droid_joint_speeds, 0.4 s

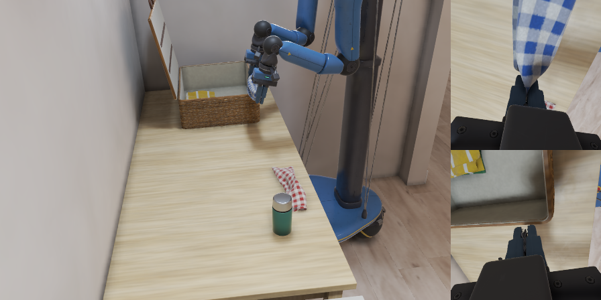R joints -40 -1 117 -9 -105 127, 390 -4 220, 24 0 -97, -97 1 -24, 7. L joints 4 -13 128 1 -101 -94, 394 234 220, 24 0 -97, -97 0 -24, 7. Torso joints 831. Base. Camera 637 1765 926, -5 -85 -52, -99 10 -6

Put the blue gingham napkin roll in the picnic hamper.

[0.47, -0.16, 0.19, 0.06, 0.09, -0.45, 0.95, -0.58, 0.12, -0.09, -0.15, 0.02, 0.54, 0.96, 0.000, 0.000, 0.000, 0.000]
